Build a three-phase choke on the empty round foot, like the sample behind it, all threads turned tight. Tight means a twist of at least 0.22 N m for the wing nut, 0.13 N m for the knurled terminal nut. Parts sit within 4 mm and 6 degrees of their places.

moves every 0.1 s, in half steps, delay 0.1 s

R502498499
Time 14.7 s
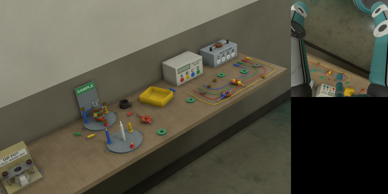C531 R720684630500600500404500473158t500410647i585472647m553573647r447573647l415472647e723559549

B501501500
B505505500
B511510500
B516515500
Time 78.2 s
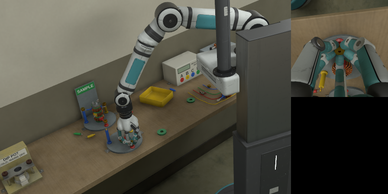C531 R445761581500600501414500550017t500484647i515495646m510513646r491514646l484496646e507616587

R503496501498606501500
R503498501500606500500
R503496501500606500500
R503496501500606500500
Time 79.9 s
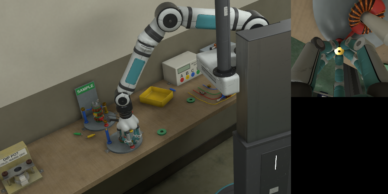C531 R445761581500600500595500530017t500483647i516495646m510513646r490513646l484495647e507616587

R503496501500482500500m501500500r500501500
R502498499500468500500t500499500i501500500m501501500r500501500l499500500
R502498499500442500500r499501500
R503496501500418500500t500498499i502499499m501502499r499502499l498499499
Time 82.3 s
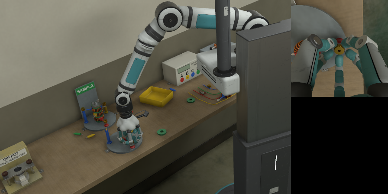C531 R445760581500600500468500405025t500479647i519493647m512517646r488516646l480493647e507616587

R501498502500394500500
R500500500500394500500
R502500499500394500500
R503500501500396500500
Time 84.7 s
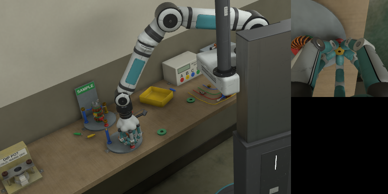C531 R445761581500600501445501416016t500484646i515496646m509513646r491514646l485495646e507616587

R503498501498608501500
R503498501500606500500
R503498501500606500500
R503498501500608500500
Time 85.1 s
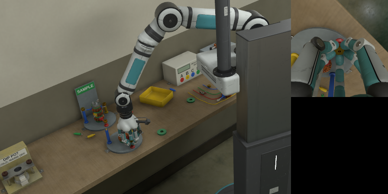C531 R445761581500600500404500471016t500484646i515496646m510513646r491514646l485495646e507616587

R503498501500608500500
R503498501500608500500
R503498501499608503500
R503498501501608502500
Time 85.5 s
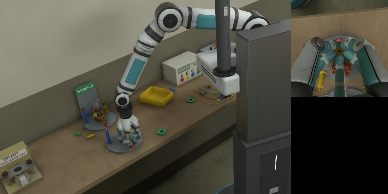C531 R445761581501600500413500549016t500484646i515495647m510513646r491513646l485496646e507617587

R503496501500608500500
R503498501500608500500i483507489m487488490r508484490l518501490
R503498501500608500500t500511494i485508490m486491491r505484491l516498491
R503496501501604502500t500512493i485510490m485491491l517497491
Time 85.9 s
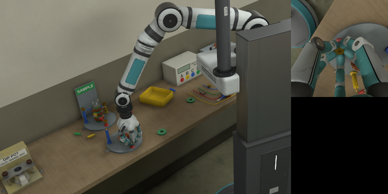C531 R445761581500600500485500599016t500484646i514492646m513510646r493514646l484499646e507616587

R503496501501592502500i486511490m484492491r504483491l518496491
R503496501500572500500t500513493i485512489m483491490r504482490l519496490
R503496501500540500500i485513489l519495490
Ri485514489m482492490r503482490l519493490
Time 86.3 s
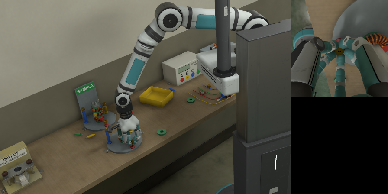C531 R445761581500600500543500590016t500484647i514491646m512510646r493514646l484499646e507616587

Ri486515489l520492490
R503498501500502500500
Rt500509495i489508493m491493494r504489494l513498494
R503496501t500502499i497503499m498498499r500497499l503500499
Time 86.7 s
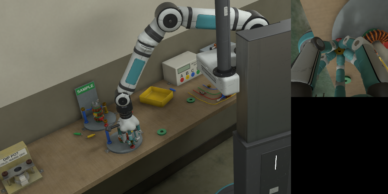C531 R445761581500600500545500589016t500484647i514491646m510513646r494514645l484498646e507616587

R503494501t500499500i501500500m501499500r499500500l500501500
Rm501500500r499500500l499499500
R502490499t500500499r499500499
R503480498t500500499i500501499m500501499r499501499l499499499
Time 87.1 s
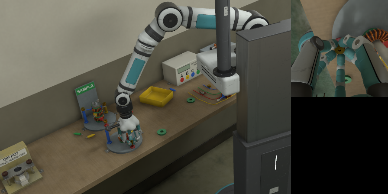C531 R446760581500600500545499589020t500482647i516490647m513513647r493515646l483499646e507616587

R505466497t500497500i503500499m501503499r497503500l496498500
R505452497t500493500i507500500m503507500r494506501l493496500
R507436500i508501500r494504501l494495501
R514416507
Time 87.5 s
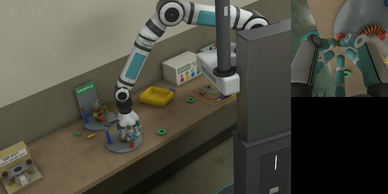C531 R446750580500600500546500589030t500476647i521491646m514518646r488519646l478495646e510608587

R524408515i503501500
R535420525l499498500
R543442529500500500500
R542468528r499500500l500499500
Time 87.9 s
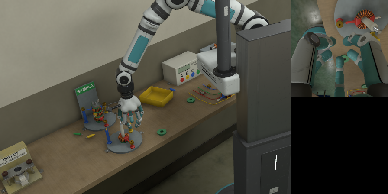C531 R453734585500600500546500589033t500475646i523492646m515520646r486520646l476493646e518592590

R533486521i500501500
R517496511
hold
hold
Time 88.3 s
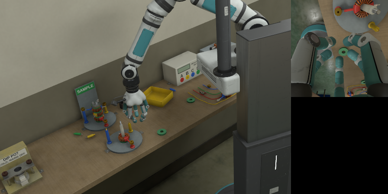C531 R457732587500600500546500589034t500475646i524492646m515520646r485520646l476492646e520589591

R503498501t500499501i502499501m500501501r499501501l498499501
Rt500487504i513496504m507511504r492511504l487496504
Rt500465506i542486506m520529506r479529506l458486506
Rt500449502i571477493m531543502r469543502l426476491
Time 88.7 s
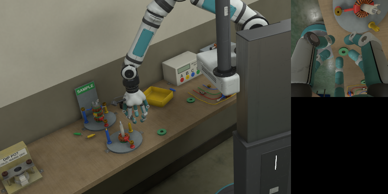C531 R457732588500600500546500589061t500461651i538488651m522530650r478531650l462488651e520589591

Rt500451496i569478483m531542496r470542496l428477480
Rt500468494r480528494
Rt500484495
Ri512496491l490497492
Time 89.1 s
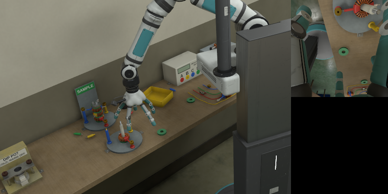C531 R457732588500600500546500589158t500411647i605466636m552571647r448571647l392465633e520589591

Ri508497493
Rt500500501
Rt500508501m498498500r501498500
R508502504500496500500t500512500m496495500r503495500
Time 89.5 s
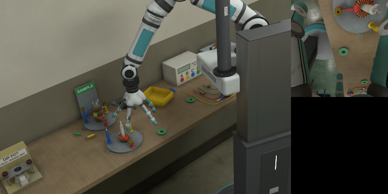C531 R457732588500600500546500589158t500411647i609465632m552572647r448572647l387464629e520589591

R514504510500492500500t500511500m495493500r505493500
R522508515500486500500t500508499m494492499r506492499
R526512519500480500500t500506500m494492500r506492500
R531516522500472500500t500505500m494492500r506492500
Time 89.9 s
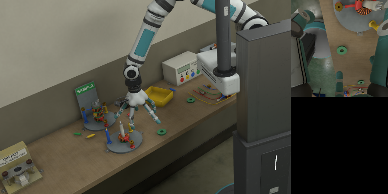C531 R461735590500600500536500593137t500425647i609465633m545562647r455562647l387464629e520588593

R535518525500468500500t500505500m494492500r506492500
R535518525500466500500t500505500m493491500r506491500
R534520523500464500500t500506500m493491500r506491500
R533520521500462500500t500507500m493490500r507491500
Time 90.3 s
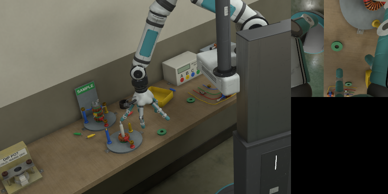C531 R468739596500600500511500599116t500431647i608465633m537552647r462552647l387464629e520588596

R531520522500464500500t500507500m493490500r507491500
R529520522500464500500t500508500m493490500r507491500
R530522521500464500500t500508500m493491500r507491500
R529524519500464500500t500508500m493491497r507491499
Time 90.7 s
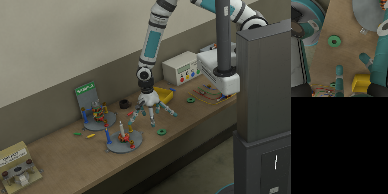C531 R473743600500600500487500599094t500440647i608465633m530542647r469543647l387464629e520589598

R529526519500464500500t500508500m493490493r507490495
R529530519500464500500t500509500m494492491r507490491
R528532520500466500500t500510500m497495494r504495494
R524534515500470500500t500511496m499498497r502497495
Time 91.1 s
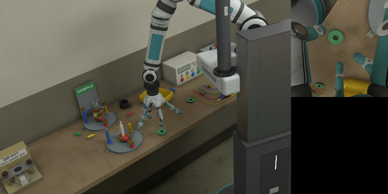C531 R480751605500600500458500591065t500452647i608465633m521530638r478530640l387464629e518593602

R518530510500476500500t500511492
R512524507500482500500t500503498i504499496m499499499l501500500
R505518504500488500500t500498502m500500499
R503508501t500502498
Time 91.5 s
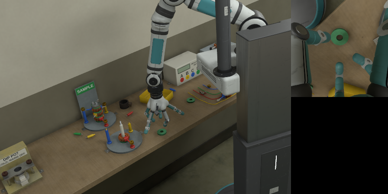C531 R482756606500600500445500583059t500459644i608465633m521529637r479529637l388464630e515597603

R503502501t500503498
Rt500501499i503499497l500500501
Rt500502497i502499498m500500501l499500500
R502500499t500504494i504498496m499498497r501498497
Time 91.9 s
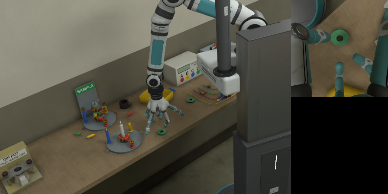C531 R482757606500600500445500583058t500462641i608465634m521529637r479529637l387463629e515597603

R502512499t500505495m499499499r500499499
R502528499t500501499i504499497l501500501
R502546499t500500499i504499496m499499499r501499499l500499500
R502556499t500500501i503499497m499499499r501500499l501500500
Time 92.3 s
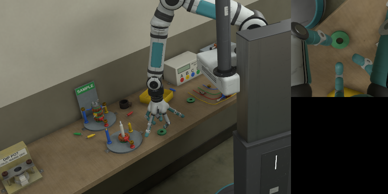C531 R482761606500600500445500583053t500465637i610464632m520528636r479528636l387464629e513600604

R503552501t500499500i501500499r501499499l501500501
R503540501501500502500t500501498i501500499r500500499l499500499
R503526501t500501498l497499497
R502516499
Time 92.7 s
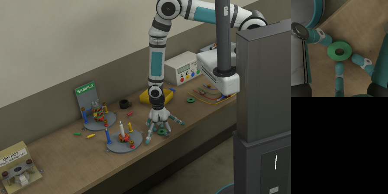C531 R482772606500600500445500583051t500466635i612464630m520527635r480527634l389464631e508611604

hold
hold
Rm500500499r501499499
Rt500504499m498497499r503496499
Rm497496499
